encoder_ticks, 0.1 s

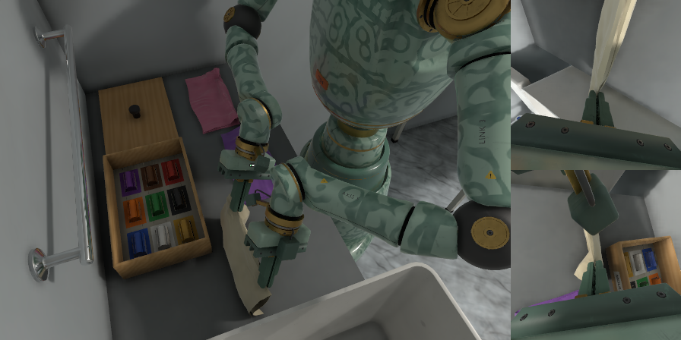R joints 53 -6 -84 78 42 -72 13, 437 188 98, 42 42 -81, 90 -3 44, 2. L joints 44 59 -72 115 52 -104 8, 440 367 99, 41 43 -81, -90 3 -43, 3. Torso joints 338. Base. Camera 540 583 782, -21 -55 -81, -94 35 -1
2649,1981,1097,2936,2524,1223,2199,2,2548,2715,1232,3353,2634,866,2142,3,338,0,0,2048

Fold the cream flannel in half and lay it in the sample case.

2623,1988,1074,2977,2476,1197,2247,0,2512,2744,1220,3398,2580,878,2187,0,338,0,0,2048
